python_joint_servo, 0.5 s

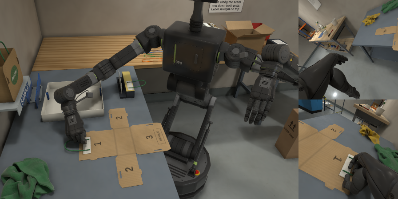R joints 62 31 -37 52 80 -75 -35, 620 -258 7, -18 17 -97, 74 67 -2, 8, tips 18 30 106, 18 64 108, 7 43 74, -10 40 66, -22 39 60. L joints 54 84 -15 127 84 -92 39, 378 361 264, 0 0 -100, -100 0 0, 96, tips 15 12 123, 21 -106 124, 4 -106 125, -13 -107 122, -28 -104 102. Torso joints 241. Base. Camera 1197 326 799, -74 -35 -58, -46 89 5
right.servo_j([1.085, 0.548, -0.647, 0.907, 1.390, -1.309, -0.609])
right.gripper.move(0.008)
right.move_thumb(0.018, 0.030, 0.106)
right.move_index(0.018, 0.064, 0.108)
right.move_middle(0.007, 0.043, 0.074)
right.move_ring(-0.010, 0.040, 0.066)
right.move_little(-0.022, 0.039, 0.060)
left.servo_j([0.941, 1.465, -0.254, 2.221, 1.462, -1.598, 0.677])
left.gripper.move(0.096)
left.move_thumb(0.015, 0.012, 0.123)
left.move_index(0.021, -0.106, 0.124)
left.move_middle(0.004, -0.106, 0.125)
left.move_ring(-0.013, -0.107, 0.122)
left.move_little(-0.028, -0.104, 0.102)
torso.move(0.241)
base.move(0.000, 0.000, 0.000)

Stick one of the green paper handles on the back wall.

right.servo_j([1.070, 0.537, -0.648, 0.877, 1.392, -1.286, -0.639])
right.move_thumb(0.018, 0.030, 0.107)
right.move_little(-0.021, 0.039, 0.060)
left.servo_j([0.941, 1.462, -0.255, 2.221, 1.460, -1.599, 0.677])
left.move_thumb(0.015, 0.012, 0.124)
